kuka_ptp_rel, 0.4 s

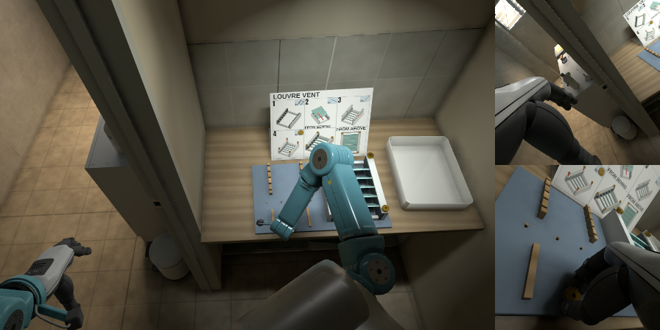R joints -66 143 22 122 55 -71 170, 377 -360 31, 0 0 -100, 28 -96 0, 18, tips 15 29 124, 22 62 126, 4 63 125. L joints 124 36 -48 79 95 -115 17, 435 217 599, 0 0 -100, -82 57 0, 96, tips 15 12 123, 21 -106 124, 4 -106 125. Torso joints 315. Base. Camera 73 108 1216, 43 -38 -82, -71 -70 -4

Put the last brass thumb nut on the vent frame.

R: PTP_REL {A1 19.42, A2 -13.78, A3 -9.71, A4 13.85, A5 -11.04, A6 -1.17, A7 -18.96}
R: GRIP(3.5)
L: PTP_REL {A1 -0.18, A2 0.12, A3 0.02, A4 0.06, A5 -0.02, A6 0.08, A7 -0.10}
